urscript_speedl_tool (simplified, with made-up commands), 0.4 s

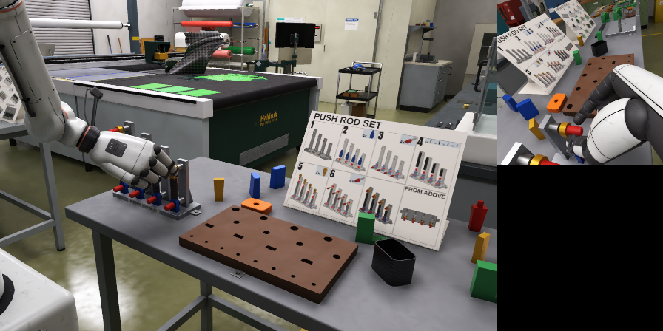R -205 345 928, 41 64 65, 84 -1 -54, 10, tips 21 43 177, 22 86 179, 10 64 90, -15 60 81, -32 59 73. Base. Camera 462, 1 33 94, 100 -2 0

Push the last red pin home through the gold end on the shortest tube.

speedl(in_tool([-0.008, -0.033, -0.126, 0.00, 0.00, 0.00]), a=5)
rq_move(187)
set_thumb([0.000, -0.041, 0.000])
set_index([-0.001, 0.042, -0.002])
set_middle([-0.002, -0.002, 0.023])
set_ring([0.001, -0.006, 0.023])
set_little([0.001, -0.004, 0.015])
set_base([0.000, 0.000, 0.000])
